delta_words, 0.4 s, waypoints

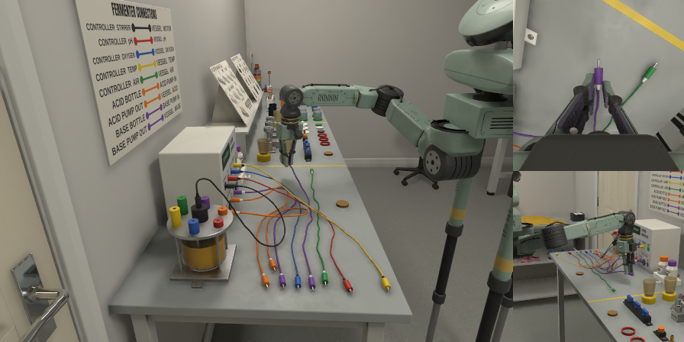R 100 452 1221, -5 100 7, 94 2 35, 13. Base. Camera 528, -1 37 93, 100 4 0

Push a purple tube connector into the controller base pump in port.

R left 52 up 4 near 34 tipnear 3 ccw 38 tipleft 4 close 13
